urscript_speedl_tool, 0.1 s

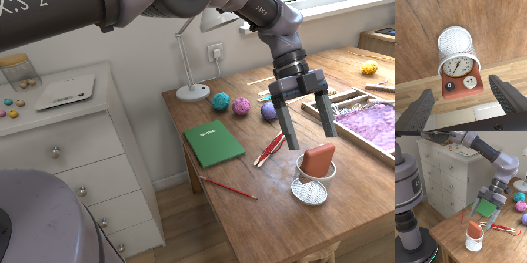R 216 329 380, 19 81 -56, 95 0 31, 87. Camera 1238, -7 59 80, 99 12 0

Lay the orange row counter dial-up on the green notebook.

speedl(in_tool([0.004, -0.009, 0.096, 0.00, 0.00, 0.00]), a=5)
rq_move(54)
